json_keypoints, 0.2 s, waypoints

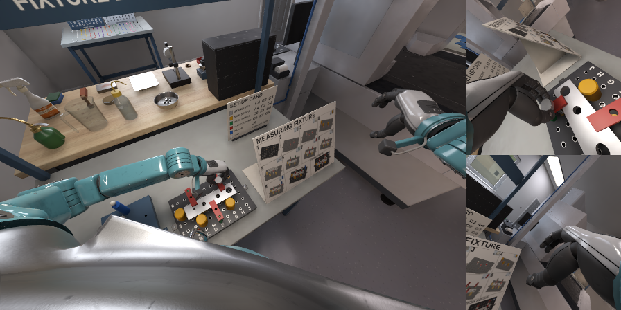R 502 -268 385, 56 0 -83, 83 0 56, 65, tips 15 6 125, 24 87 125, 7 87 126. L 367 146 99, 0 1 -100, -78 63 1, 22, tips 15 -27 124, 24 -64 125, 6 -64 125. Base. Head 14 53. Camera 97 19 660, 58 15 -80, 25 -97 0
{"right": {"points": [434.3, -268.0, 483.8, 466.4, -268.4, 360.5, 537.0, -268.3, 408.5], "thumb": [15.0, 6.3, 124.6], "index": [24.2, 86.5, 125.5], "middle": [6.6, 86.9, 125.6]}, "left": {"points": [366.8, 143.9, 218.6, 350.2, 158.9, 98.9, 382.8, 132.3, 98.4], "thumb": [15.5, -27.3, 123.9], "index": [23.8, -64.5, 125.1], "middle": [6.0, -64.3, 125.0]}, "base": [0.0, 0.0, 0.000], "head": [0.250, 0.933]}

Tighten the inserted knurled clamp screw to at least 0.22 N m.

{"right": {"points": [434.1, -268.6, 483.7, 465.9, -268.9, 360.3, 537.0, -268.9, 408.6], "thumb": [15.1, 6.4, 124.6], "index": [24.2, 86.3, 125.5], "middle": [6.6, 87.1, 125.6]}, "left": {"points": [366.5, 144.4, 218.8, 360.3, 157.3, 98.9, 371.5, 132.6, 98.7], "thumb": [16.0, -40.6, 120.2], "index": [22.9, -57.3, 122.7], "middle": [5.8, -56.8, 122.3]}, "base": [0.0, -0.2, 0.000]}
